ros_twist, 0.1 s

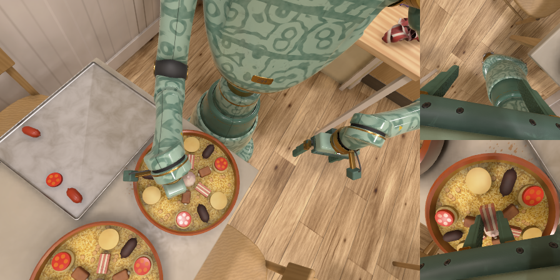R 438 -209 867, -1 0 -100, -86 -51 1, 24. L 302 217 890, 0 -1 -100, 0 -100 1, 110. Base. Camera 554 -181 1518, -36 10 -93, -12 98 15

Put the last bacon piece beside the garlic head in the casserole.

right_twist: {linear: {x: 0.003, y: 0.006, z: -0.002}, angular: {x: 0.00, y: 0.00, z: 0.00}}
right_gripper: {position: 0.021}
left_twist: {linear: {x: 0.000, y: 0.000, z: 0.000}, angular: {x: 0.00, y: 0.00, z: 0.00}}
left_gripper: {position: 0.110}
cmd_vel: {linear: {x: 0.000, y: 0.000}, angular: {z: 0.00}}
